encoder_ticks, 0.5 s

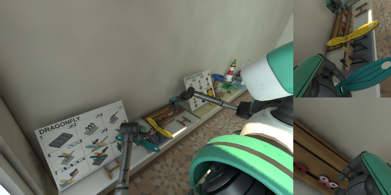R joints 33 47 -33 92 37 -62 28, 570 -299 883, 0 0 -100, 100 -1 0, 5, tips 15 32 125, 16 61 125, 6 44 75, -10 40 66, -21 39 60. L joints 24 41 -29 116 58 -70 -20, 446 117 924, 8 0 -100, -51 86 -4, 14, tips 15 -27 124, 15 -66 126, 7 -45 63, -10 -42 56, -22 -42 51. Torso joints 312. Base. Camera 54 424 1498, 65 -56 -51, -63 -77 4
2428,2579,1673,3097,2468,1341,2363,5,15,32,125,16,61,125,6,44,75,-10,40,66,-21,39,60,2326,2517,1718,3366,2705,1249,1817,14,15,-27,124,15,-66,126,7,-45,63,-10,-42,56,-22,-42,51,312,0,0,2048

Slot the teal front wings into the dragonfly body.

2428,2579,1673,3097,2469,1341,2363,6,15,32,125,15,62,126,6,44,74,-10,40,66,-21,39,60,2479,2380,1594,3250,2757,1181,1645,0,16,-42,120,17,-51,121,7,-45,63,-10,-42,57,-21,-42,51,312,0,0,2048
